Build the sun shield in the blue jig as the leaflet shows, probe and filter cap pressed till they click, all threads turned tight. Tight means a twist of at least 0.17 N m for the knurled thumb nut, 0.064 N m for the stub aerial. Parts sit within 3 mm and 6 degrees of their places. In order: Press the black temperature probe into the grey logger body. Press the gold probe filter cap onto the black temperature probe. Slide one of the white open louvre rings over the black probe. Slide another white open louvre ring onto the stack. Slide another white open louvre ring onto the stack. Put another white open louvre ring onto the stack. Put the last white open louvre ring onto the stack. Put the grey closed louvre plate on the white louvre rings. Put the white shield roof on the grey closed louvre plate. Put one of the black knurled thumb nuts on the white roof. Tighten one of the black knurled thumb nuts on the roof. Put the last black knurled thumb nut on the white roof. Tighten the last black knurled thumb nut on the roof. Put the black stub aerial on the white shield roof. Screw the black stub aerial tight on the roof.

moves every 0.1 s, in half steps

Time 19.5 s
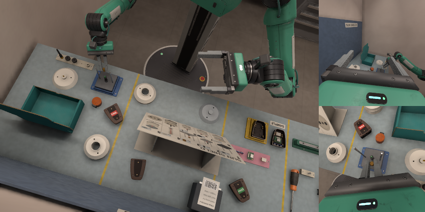C570 R454726370506582443401500490012e475723481 L542633324400507498499507600110e658696347

hold
R499498504
hold
hold
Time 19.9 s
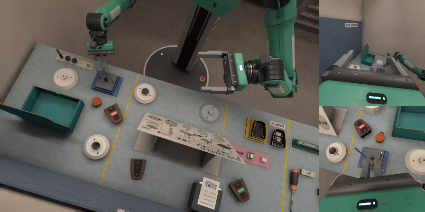C570 R454726370506582443401500490012e475723481 L542633324400507498499507600110e658696347

R504498484
R506498469
R506498465
R505500474500498500500
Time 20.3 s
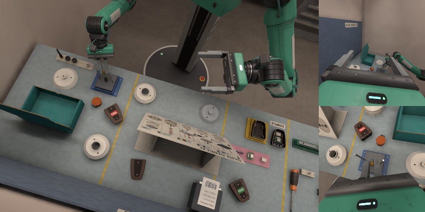C570 R454726366506582443401500490012e475723476 L542633324400507498499507600110e658696347

R504506486
R501514498
R501520502
R499522504
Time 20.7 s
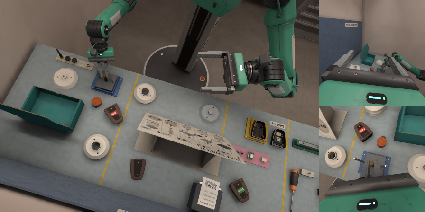C570 R455729363507582443401500489012e475723476 L542633324400507498499507600110e658696347

R501524502e514506504
R501524504
R501526504
hold
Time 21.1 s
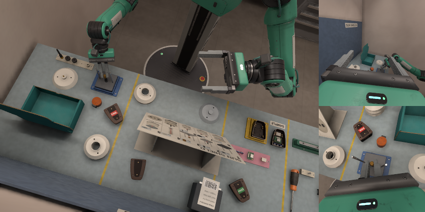C570 R455730363506581441401499489013e477723477 L543633324400507498499507600110e658696347

hold
R501520502
hold
R501510502
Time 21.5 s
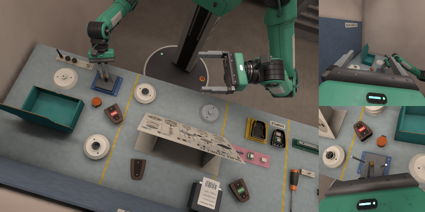C570 R455731363506581442401500489012e477723477 L543633324400507498499507600110e658696347

R501502502504500501510
R501500502502500499508
hold
R501496504
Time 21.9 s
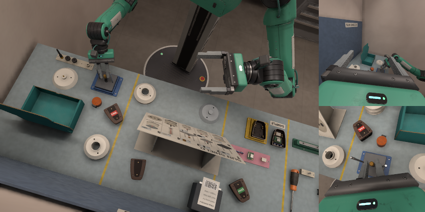C570 R455731363507582443401500489020e477723476 L542633323400507498499507600110e658696346

R501494504502500501500
R501490502511500501500
R501482498517500501500
R501478496521500502500
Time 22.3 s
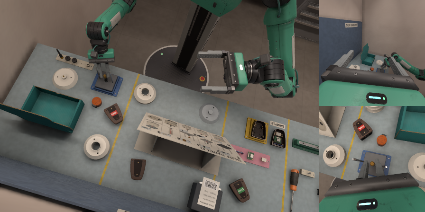C570 R455730363506584447401500489020e474722473 L542633324400507498499507600110e658696347

R503478497522500504500e462478455
R502478499521500502500e458474462
R501482502517500501500e460474470
R501488502511500501500e475484480
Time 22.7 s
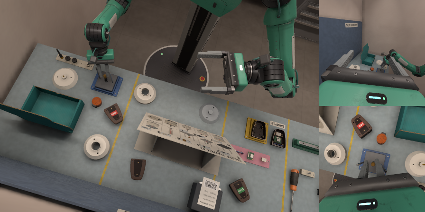C570 R455725362504592461401500489020e466717465 L542633323400507498499507600110e658696347

Re491494490
hold
R501498502500500500479
hold
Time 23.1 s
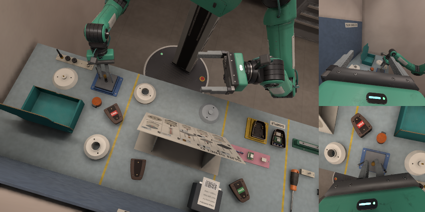C570 R455724362504593463401500489008e465717464 L542633324400507498499507600110e658696347

hold
hold
R501500502
R501508502e495498506
R501516502e489494512
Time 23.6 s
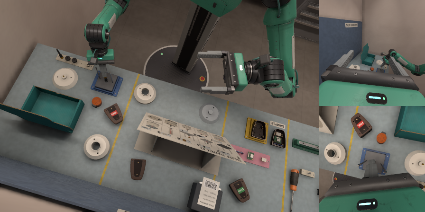C570 R455725362504593463401500489000e465716464 L542633323400507498499507600110e658696347

R499520502e485492515
R501520502e485494513
R501520502
R501528502
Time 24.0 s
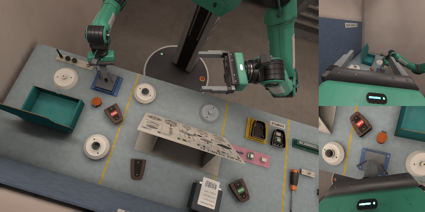C570 R455727362503592462401499489000e462715467 L543633324400507498499507600110e658696347

R501528502501500498500
hold
hold
hold
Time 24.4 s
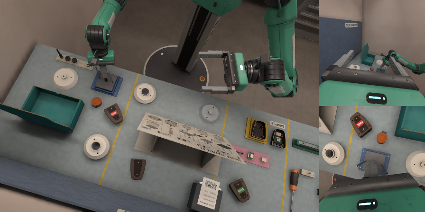C570 R455727362504592461401499489000e462715467 L543633324400507498499507600110e658696347

R501518502
R501506502
R501498502
R501486504502500499521e479486500
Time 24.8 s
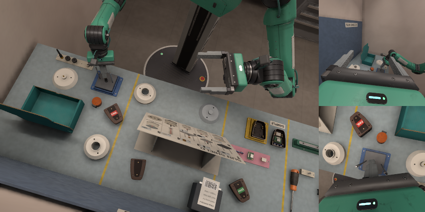C570 R455727362504593463401500489000e461715467 L542633323400507498499507600110e658696346

R500460515e453468510
R497434526e447462511
R497420526498500501500e453464503
R497418511496500499533e450458494
